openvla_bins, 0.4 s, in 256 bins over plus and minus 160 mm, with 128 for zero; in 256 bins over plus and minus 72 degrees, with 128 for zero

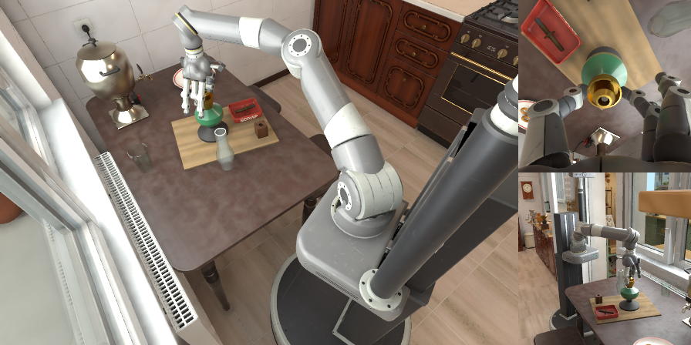R -206 -290 1156, 5 62 78, -35 74 -57, 51, tips 0 -39 175, 30 94 177, 0 35 178, -30 94 176. Base. Camera 1656, -5 -62 -78

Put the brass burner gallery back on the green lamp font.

128 128 128 132 174 186 61 128 128 128 128 128 128 128 128 128 128 128 128 128 128 128
